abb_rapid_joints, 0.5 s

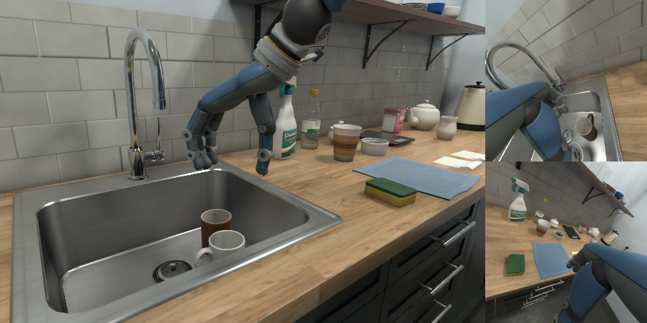R joints 144 0 42 116 84 40 -69, 600 17 354, 0 0 -100, 100 0 0, 154, tips 26 -17 196, 37 167 199, 7 168 200, -22 168 194. L joints 132 -10 -29 112 -34 -10 98, 606 576 260, 0 0 -100, -26 -97 0, 100, tips 27 -12 198, 37 -138 200, 7 -138 200, -22 -139 194. Torso joints 330. Camera -15 464 458, 94 14 -30, 16 -99 2
T_ROB_R: MoveAbsJ [143.6,0.3,41.7,116.3,84.1,40.0,-68.5], vmax, fine, tool0;
T_ROB_R: g_MoveTo 153.6;
T_ROB_R: Set_thumb [26.3,-17.3,196.4];
T_ROB_R: Set_index [37.1,167.0,198.5];
T_ROB_R: Set_middle [7.0,167.8,199.6];
T_ROB_R: Set_ring [-22.1,168.4,193.7];
T_ROB_L: MoveAbsJ [132.1,-9.6,-29.3,112.1,-34.1,-10.1,98.0], vmax, fine, tool0;
T_ROB_L: g_MoveTo 100.4;
T_ROB_L: Set_thumb [26.7,-11.6,198.2];
T_ROB_L: Set_index [37.4,-137.8,199.8];
T_ROB_L: Set_middle [7.0,-137.9,199.8];
T_ROB_L: Set_ring [-22.1,-138.8,193.9];
Set_torso [330.0];

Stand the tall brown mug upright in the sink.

Stop;
